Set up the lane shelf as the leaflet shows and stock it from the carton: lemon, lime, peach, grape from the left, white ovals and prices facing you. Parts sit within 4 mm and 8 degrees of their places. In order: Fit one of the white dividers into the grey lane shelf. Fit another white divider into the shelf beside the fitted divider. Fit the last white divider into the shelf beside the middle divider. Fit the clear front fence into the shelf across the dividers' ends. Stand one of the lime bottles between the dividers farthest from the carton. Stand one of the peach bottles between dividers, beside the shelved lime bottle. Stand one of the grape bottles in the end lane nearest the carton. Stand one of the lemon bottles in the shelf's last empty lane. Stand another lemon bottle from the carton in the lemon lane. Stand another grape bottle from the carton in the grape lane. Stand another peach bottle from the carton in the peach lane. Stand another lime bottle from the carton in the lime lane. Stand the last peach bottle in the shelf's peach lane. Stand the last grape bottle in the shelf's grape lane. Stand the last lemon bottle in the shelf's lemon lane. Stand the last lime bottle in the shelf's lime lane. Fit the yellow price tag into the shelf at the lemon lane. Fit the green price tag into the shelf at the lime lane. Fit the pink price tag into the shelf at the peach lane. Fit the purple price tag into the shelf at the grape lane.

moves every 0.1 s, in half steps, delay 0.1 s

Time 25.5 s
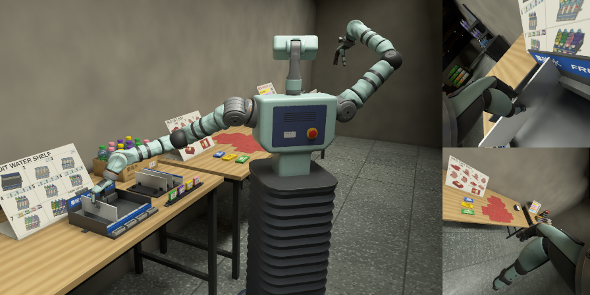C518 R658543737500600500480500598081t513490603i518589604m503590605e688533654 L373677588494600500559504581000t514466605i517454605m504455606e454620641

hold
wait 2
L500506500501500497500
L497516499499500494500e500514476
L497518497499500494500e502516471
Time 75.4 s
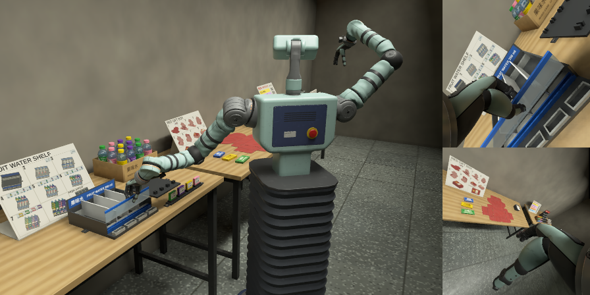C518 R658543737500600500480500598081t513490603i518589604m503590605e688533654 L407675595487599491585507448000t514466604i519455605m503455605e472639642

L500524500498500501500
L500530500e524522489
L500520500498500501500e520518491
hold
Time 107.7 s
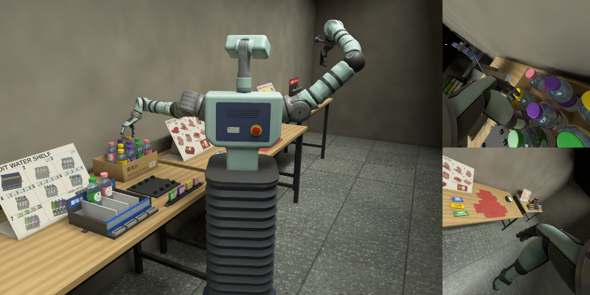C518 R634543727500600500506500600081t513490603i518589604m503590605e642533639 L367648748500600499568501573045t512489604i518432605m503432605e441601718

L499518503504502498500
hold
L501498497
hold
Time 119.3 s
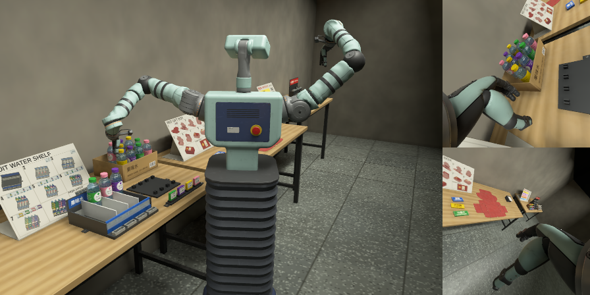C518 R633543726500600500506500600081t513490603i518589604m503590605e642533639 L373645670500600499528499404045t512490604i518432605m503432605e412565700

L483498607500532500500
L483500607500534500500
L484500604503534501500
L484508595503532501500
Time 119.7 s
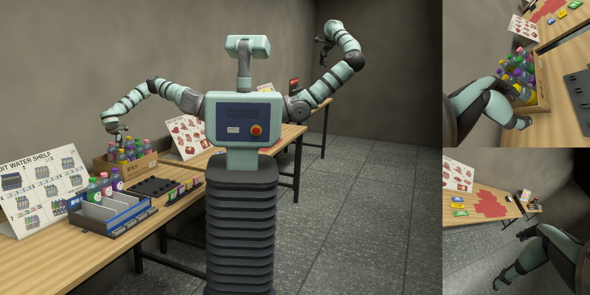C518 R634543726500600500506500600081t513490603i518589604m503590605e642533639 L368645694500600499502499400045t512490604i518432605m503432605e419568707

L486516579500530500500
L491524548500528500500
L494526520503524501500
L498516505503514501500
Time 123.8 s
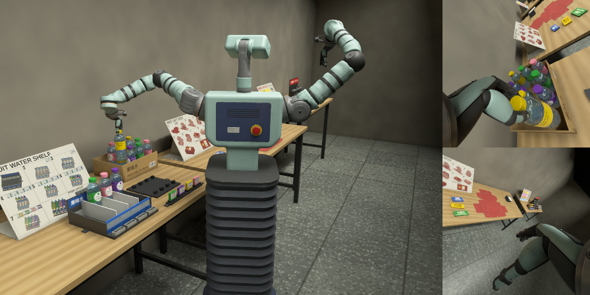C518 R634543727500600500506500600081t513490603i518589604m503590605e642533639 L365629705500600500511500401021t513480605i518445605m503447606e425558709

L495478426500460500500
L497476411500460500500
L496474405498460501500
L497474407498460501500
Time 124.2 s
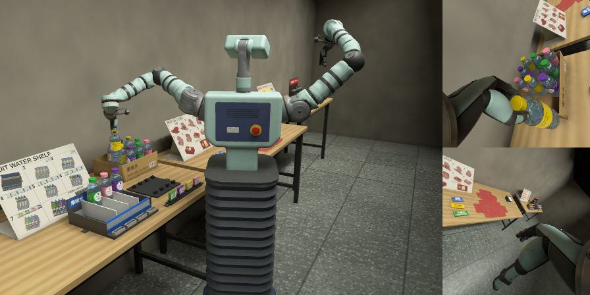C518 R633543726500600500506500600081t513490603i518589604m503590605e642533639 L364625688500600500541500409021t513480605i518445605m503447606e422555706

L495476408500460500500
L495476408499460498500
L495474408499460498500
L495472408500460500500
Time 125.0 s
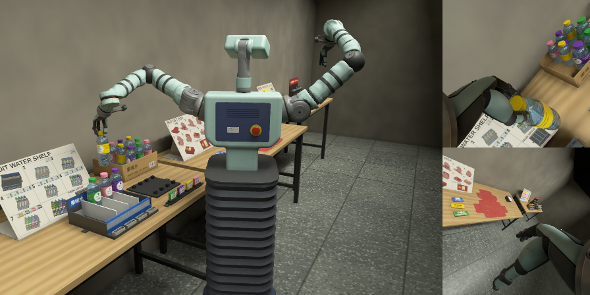C518 R633543726500600500506500600081t513490603i518589604m503590605e642533639 L361616647500600500587500450021t513480605i518445605m503447606e411552693

L496472409498460501500t499493499m500502499
L496474409498460501500
L495482408500460500500
L495490408500460500500
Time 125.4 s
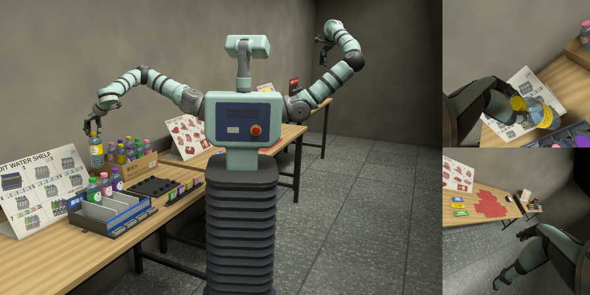C518 R633543726500600500506500600081t513490603i518589604m503590605e642533639 L360611627500600500598500479021t512480605i518445605m503447606e405553683

L495494408498460501500
L496494409498460501500
L496494409498460501500
L495496412498460501500
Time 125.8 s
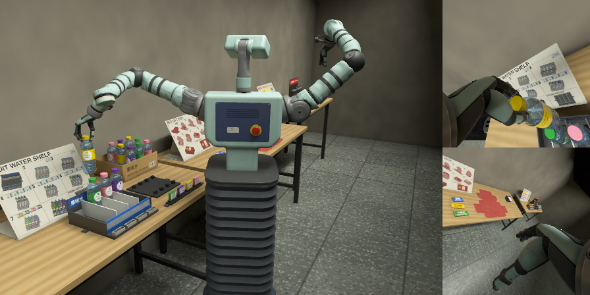C518 R633543726500600500506500600081t513490603i518589604m503590605e642533639 L359611606500600501599500510021t512480605i518445605m503447606e399555672

L497496422498460501500
L498498437498460501500
L497522455498458501500
L497548470498460501500
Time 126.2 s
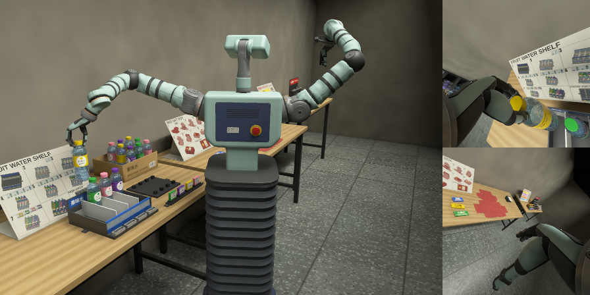C518 R633543726500600500506500600081t513490603i518589604m503590605e642533639 L358612589500600501591500540021t512480605i518445605m503447605e397556665

L500560487498460501500t502493498
L501564497498460501500
L500564504498466501500
L501558506499472498500
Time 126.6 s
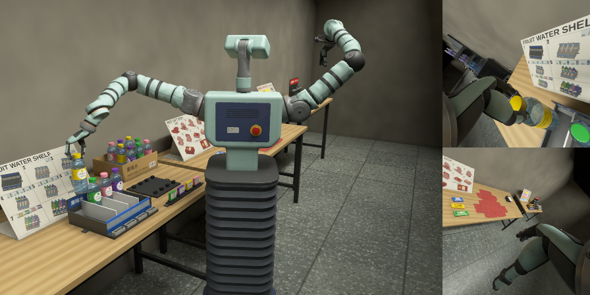C518 R633543726500600500506500600081t513490603i518589604m503590605e642533639 L357627586499600500575500566021t513480604i518445606m503447605e396558664

L502540504499480498500
L502520504498488501500
L502506504
hold
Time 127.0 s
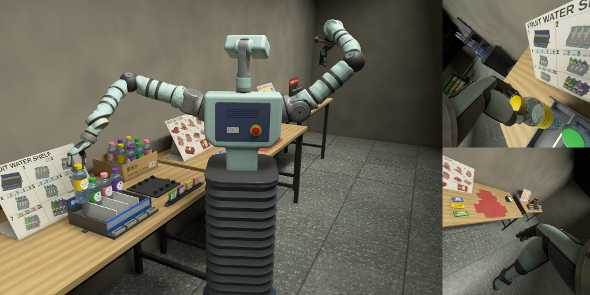C518 R633543726500600500506500600081t513490603i518589604m503590605e642533639 L357635586500600500565500576021t513480604i518445606m503447605e396558663

hold
hold
Lt499494499
L503494501
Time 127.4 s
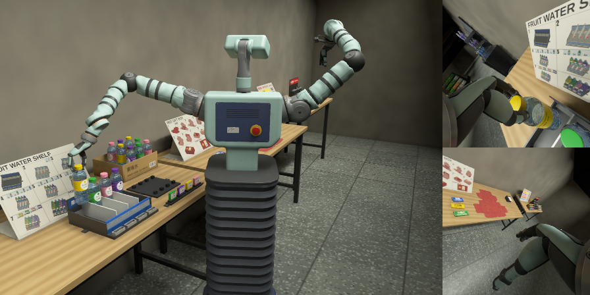C518 R633543726500600500506500600081t513490603i518589604m503590605e642533639 L357636587500600500565501576021t513480604i518445606m503447605e396558664

L503494503
hold
L503494503
hold
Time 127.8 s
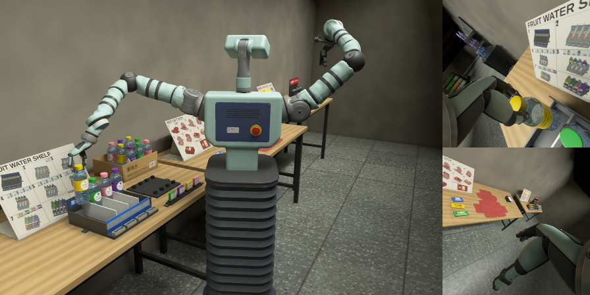C518 R633543726500600500506500600081t513490603i518589604m503590605e642533639 L357636587500600500565501576021t512480604i518445605m503447605e396558664

hold
L498500501500504500500
L494508501500508500500
L496514500500506500500
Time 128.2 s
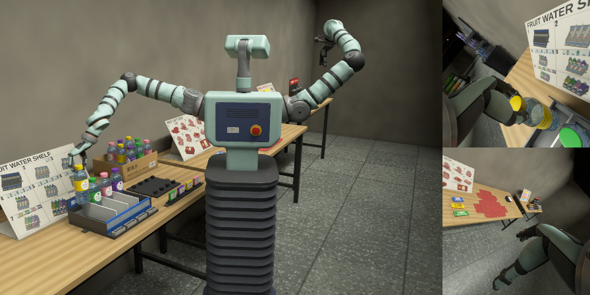C518 R633543726500600500506500600081t513490603i518589604m503590605e642533639 L357636587500600500567500574021t512480604i518445605m503447605e396558663

L498520501
L501522506
L503524507
L506536504
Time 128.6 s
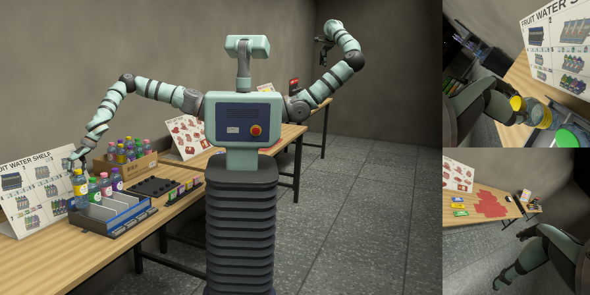C518 R633543726500600500506500600081t513490603i518589604m503590605e642533639 L356642588500600500568500573021t512480604i518445605m503447605e395559660

L504548500t501493499m500501500
L502546499
L497536499
L498522501
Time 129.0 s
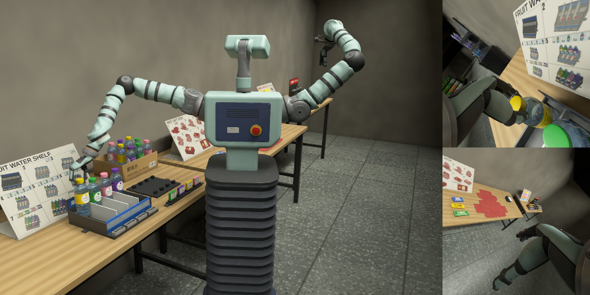C518 R633543726500600500506500600081t513490603i518589604m503590605e642533639 L356653588500600500568500573021t512480605i518445606m503447606e394561653

L499510503
hold
hold
hold
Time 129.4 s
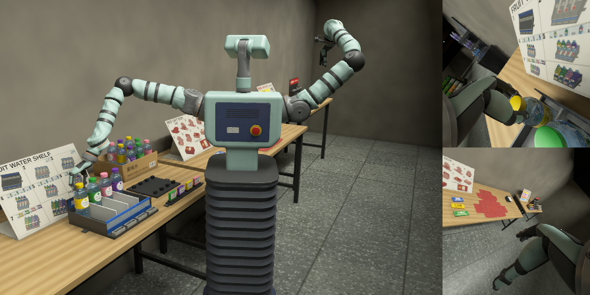C518 R633543726500600500506500600081t513490603i518589604m503590605e642533639 L355656588500600500568500573021t513480605i518445606m503447606e394561651

hold
hold
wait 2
Le503494492
hold
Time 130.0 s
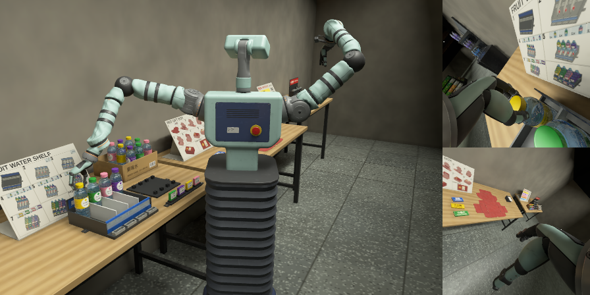C518 R633543726500600500506500600081t513490603i518589604m503590605e642533639 L355656588500600499568501573021t513480605i518445606m503447606e394560650

hold
Le503496492
hold
hold
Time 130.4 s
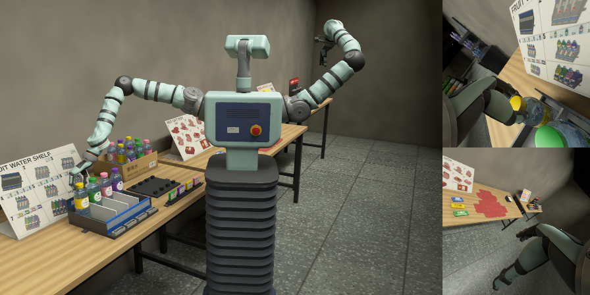C518 R633543726500600500506500600081t513490603i518589604m503590605e642533639 L355656588500600500568500573021t513480605i518445606m503447606e394560649

Lt501494499m500502499e502498495
Lt501497499i500502499m500501499
L503494501t500501500i500499500m500499500
L503492501
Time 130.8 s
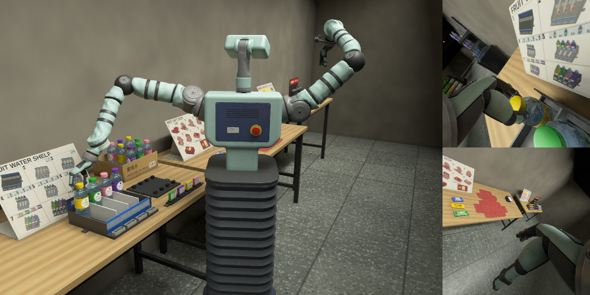C518 R633543726500600500506500600081t513490603i518589604m503590605e642533639 L355656588500600500568500573021t513480605i518445605m503447606e395559649

Lt500501500i500498500m500498500
L503492501t500502500i500498500m500497500
L503488501t500503500i500497500m500496500
L503476501t500509499i500490499m500489499
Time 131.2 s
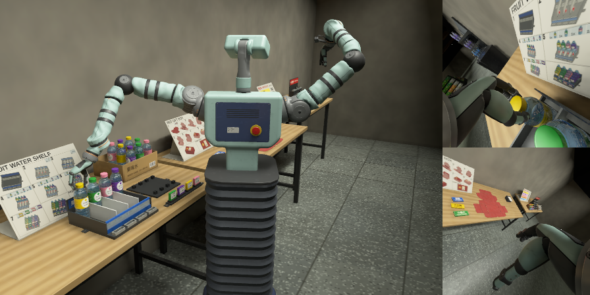C518 R633543726500600500506500600081t513490603i518589604m503590605e642533639 L356655588500600500568500573027t513482605i518442606m503443606e395559649

L502464505t500510499i499488499m500488499
L505454524500504500500t500505500i500492500m500491500e511464524
L509452549500506500500i500497500m501497500e518450534
L513468577500510500500i500501500
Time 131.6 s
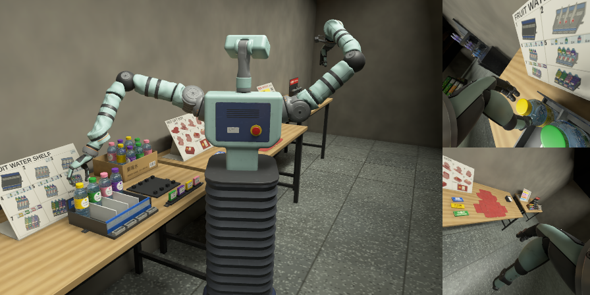C518 R633543726500600500506500600081t513490603i518589604m503590605e642533639 L356647592499600500570501572047t513491604i518431605m503432605e397551655

L514484599500514500500t500499500
L514494608500516500500
L515498610499516498500
L515500610499516498500
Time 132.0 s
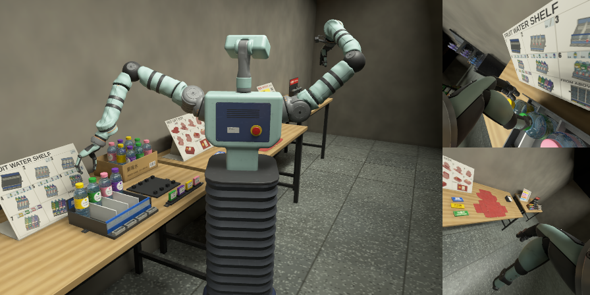C518 R634543726500600500506500600081t513490603i518589604m503590605e642533639 L359644613499600499577502564045t513489604i518432605m504432605e402545669

L516500607502518499500
L516500607502518499500
L514498608502518499500
L513498606502518499500
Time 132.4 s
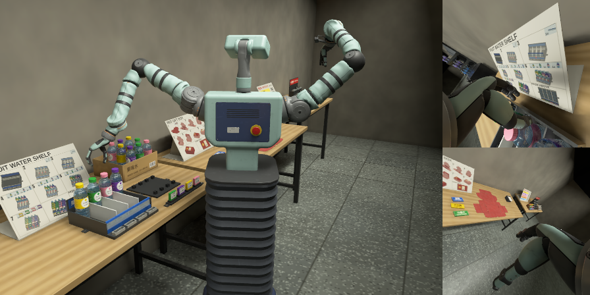C518 R633543726500600500506500600081t513490603i518589604m503590605e642533639 L362645637499600499585502553045t513489604i518432605m504432605e411543686

L511498605502518499500
L507498607500518500500e546494552
L504498606500516500500e545496545
L502498605501516497500e544500544
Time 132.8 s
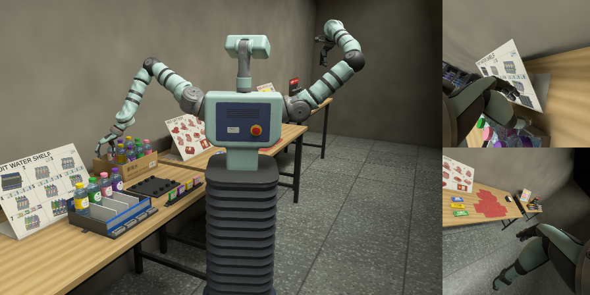C518 R634543726500600500506500600081t513490603i518589604m503590605e642533639 L364645661499600499591502541045t513489604i518432605m504432605e421543698

L500498606501518497500e542502538
L498496606502518499500e539504533
L497498605503518501500e535506528
L497498605500518500500
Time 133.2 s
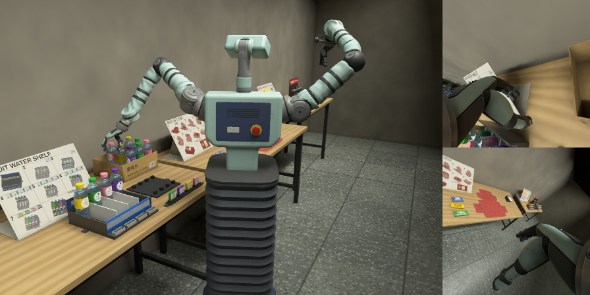C518 R634543726500600500506500600081t513490603i518589604m503590605e642533639 L364645686499600499596501529045t513489604i518432605m504432605e430544707

L497496598500516500500
L497496574502512499500
L497496547502510499500
L499498536503508501500
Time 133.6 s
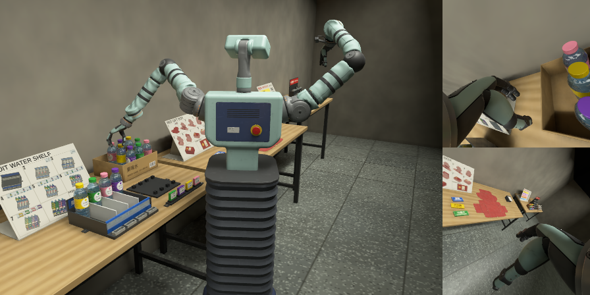C518 R634543727500600500506500600081t513490603i518589604m503590605e642533639 L363645705500600499598501518045t513489604i518432605m504432605e434546710

L500498533503506501500
L498496534500506500500
L498496538500506500500e514516516
L497498552500508500500e524526524
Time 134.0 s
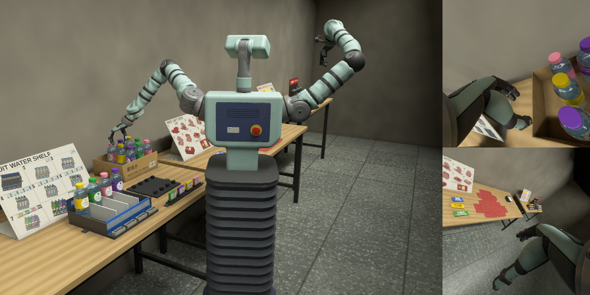C518 R634543726500600500506500600081t513490603i518589604m503590605e642533639 L363645713499600499599501513045t513489604i518432605m504432605e436547712

L499498569502512499500e526534528
L500498572502514499500e523530522
L496498583501514502500e521536521
L496498597501516502500e517548523
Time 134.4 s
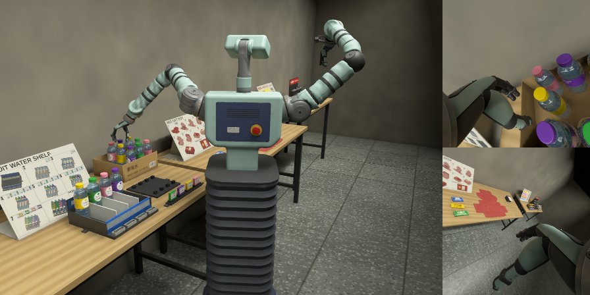C518 R634543727500600500506500600081t513490603i518589604m503590605e642533639 L363645728500600499600500505045t513489604i518432605m504432605e442555717

L497496605502518499500
L495496605502518499500
L493498604501518502500
L495502604501518502500
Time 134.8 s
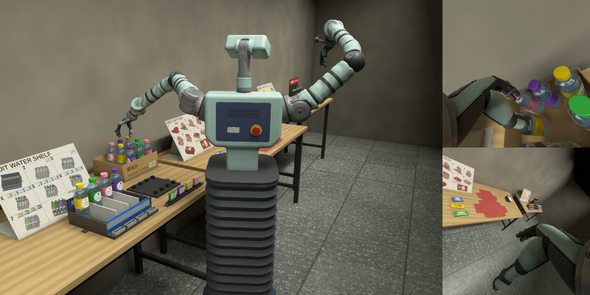C518 R634543726500600500506500600081t513490603i518589604m503590605e642533639 L362645752500600499600500492045t513489604i518432605m504432605e442568721

L495508595503516501500e475576498
L494516578503516501500e469584490
L497526547503514501500e473568488
L499526518502510499500e482544490
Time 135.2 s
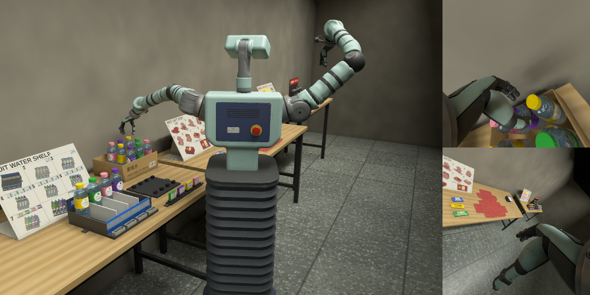C518 R634543727500600500506500600081t513490603i518589604m503590605e642533639 L361648770499600498598500481045t513489604i518432605m504432605e438581720

L497514503
L497500499503502501500
hold
L501496497
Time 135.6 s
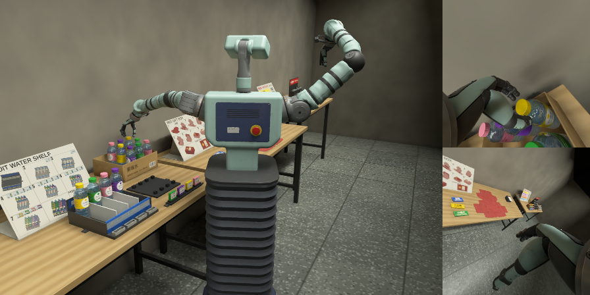C518 R633543726500600500506500600081t513490603i518589604m503590605e642533639 L361652773499600499597500476045t513489604i518432605m504432605e436587719

hold
hold
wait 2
L498496495
L497498493
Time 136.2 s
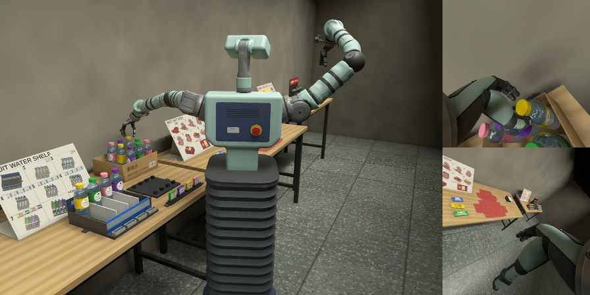C518 R634543726500600500506500600081t513490603i518589604m503590605e642533639 L361652773499600499597501476045t513489604i518432605m504432605e436587719

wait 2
L501496497
hold
L498498496
L496500495
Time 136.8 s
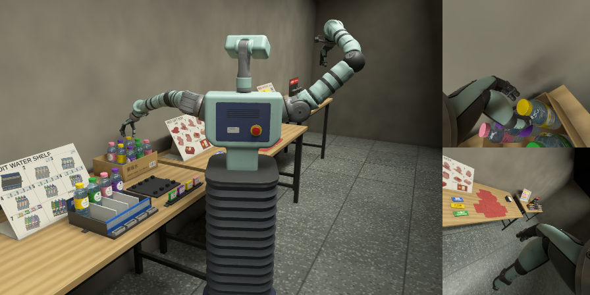C518 R634543726500600500506500600081t513490603i518589604m503590605e642533639 L360652773499600499597501476045t513489604i518432605m504432605e435587719

L496500495502498499500
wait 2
L501496497
hold
L501506497t500495500i500505500m500505500
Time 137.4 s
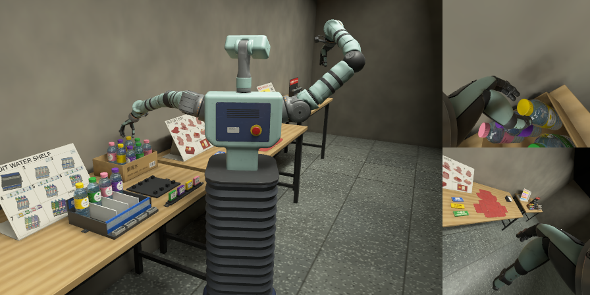C518 R634543726500600500506500600081t513490603i518589604m503590605e642533639 L360652772500600500597500477045t513489604i518432605m504432605e435587718

L501524497e492532493
L499530498i500505500m500505500e491540489
L499522498t500496500i500504500m500505500
L500510496t500496500i500504500m500505500
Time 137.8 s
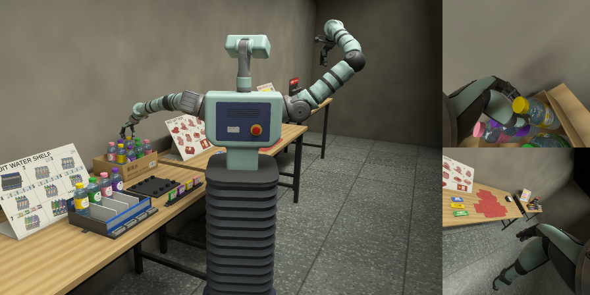C518 R634543726500600500506500600081t513490603i518589604m503590605e642533639 L360658772500600500597500477035t513485604i518437605m504437605e433593717

Lt500496500i500504500m500505500
L501496497t500496500i500504500m500505500
Lt500496500i500504500m500505500
Lt500496500i500504500m500505500
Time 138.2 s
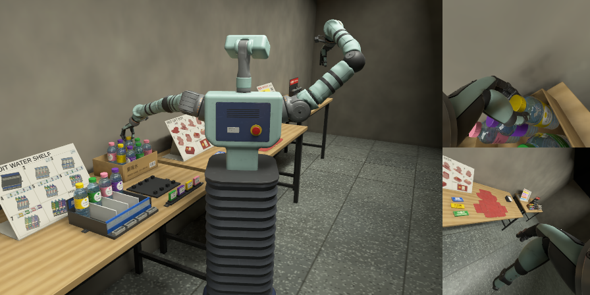C518 R634543726500600500506500600081t513490603i518589604m503590605e642533639 L360658772500600500597500477025t513481604i518442605m504444605e433593717

Lt500501500i500504500m500505500
Lt500499500i500501500m500501500
Lt500494499i500502499m500501499
Lt500491498
Lt500491498i500503499m500502499
Li500504499m500503499
